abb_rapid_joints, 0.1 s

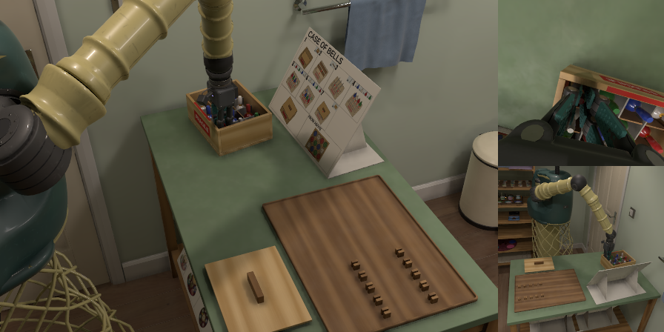R joints 116 -6 27 91 -41 -34 68, 741 67 83, 0 0 -100, 25 97 0, 8. Torso joints 737. Base. Camera -190 -1130 1125, 51 59 -62, 74 -67 -4
MoveAbsJ [115.6,-5.9,26.9,90.7,-41.0,-34.0,68.0], vmax, fine, tool0;
g_MoveTo 8.1;
Set_torso [736.6];
Set_base [0.0,0.0,0.0];

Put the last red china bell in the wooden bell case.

MoveAbsJ [115.5,-6.0,26.8,90.8,-41.1,-33.8,68.1], vmax, fine, tool0;
g_MoveTo 20.3;
Set_base [0.0,0.1,0.0];
